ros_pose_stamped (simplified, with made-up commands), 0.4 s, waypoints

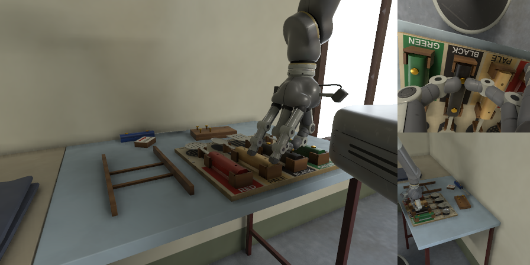R 359 128 60, -5 6 -100, -56 82 8, 5, tips 0 -16 158, 30 111 168, 0 11 161, -30 110 168. Camera -166 371 248, 97 -2 -26, -3 -100 -2
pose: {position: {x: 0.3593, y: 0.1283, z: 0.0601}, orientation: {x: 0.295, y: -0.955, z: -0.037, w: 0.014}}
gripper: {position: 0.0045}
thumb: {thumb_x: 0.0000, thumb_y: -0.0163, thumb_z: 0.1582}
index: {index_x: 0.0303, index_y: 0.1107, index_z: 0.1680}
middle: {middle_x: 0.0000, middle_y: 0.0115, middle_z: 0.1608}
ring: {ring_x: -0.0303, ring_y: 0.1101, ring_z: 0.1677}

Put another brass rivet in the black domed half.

pose: {position: {x: 0.3600, y: 0.1286, z: 0.0642}, orientation: {x: 0.295, y: -0.955, z: -0.037, w: 0.013}}
gripper: {position: 0.0134}
thumb: {thumb_x: 0.0000, thumb_y: -0.0212, thumb_z: 0.1583}
index: {index_x: 0.0303, index_y: 0.1136, index_z: 0.1656}
middle: {middle_x: 0.0000, middle_y: 0.0173, middle_z: 0.1610}
ring: {ring_x: -0.0303, ring_y: 0.1132, ring_z: 0.1657}
